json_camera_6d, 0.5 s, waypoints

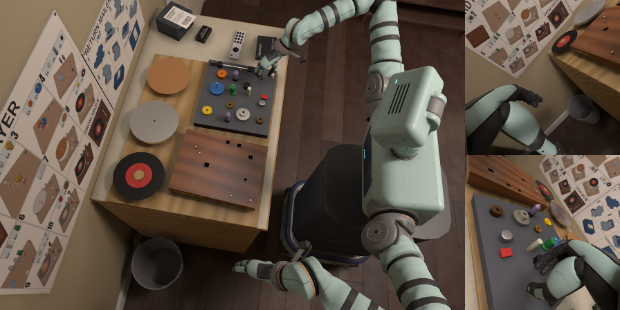R 124 -302 1217, -4 39 92, -93 32 -18, 21, tips 13 22 104, 20 56 105, 5 57 105. L 61 305 855, -4 39 92, 99 16 -2, 81, tips 13 10 103, 18 -89 104, 3 -90 105. Base. Camera 1095, 4 -39 -92
{"right": {"position": [0.124, -0.302, 1.217], "rotation": [0.366, 0.864, -0.347, -0.930, 0.323, -0.177], "gripper": 0.021, "thumb": [0.013, 0.022, 0.104], "index": [0.020, 0.056, 0.105], "middle": [0.005, 0.057, 0.105]}, "left": {"position": [0.061, 0.305, 0.855], "rotation": [0.155, -0.906, 0.393, 0.987, 0.159, -0.022], "gripper": 0.081, "thumb": [0.013, 0.010, 0.103], "index": [0.018, -0.089, 0.104], "middle": [0.003, -0.090, 0.105]}, "base": [0.000, 0.000, 0.000]}

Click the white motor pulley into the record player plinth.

{"right": {"position": [0.149, -0.325, 1.229], "rotation": [0.365, 0.864, -0.347, -0.930, 0.322, -0.175], "gripper": 0.022, "thumb": [0.012, 0.022, 0.105], "index": [0.020, 0.057, 0.106], "middle": [0.005, 0.057, 0.105]}, "left": {"position": [0.061, 0.305, 0.855], "rotation": [0.155, -0.907, 0.393, 0.987, 0.159, -0.022], "gripper": 0.081, "thumb": [0.013, 0.010, 0.103], "index": [0.018, -0.089, 0.104], "middle": [0.003, -0.090, 0.105]}, "base": [0.000, 0.000, 0.000]}
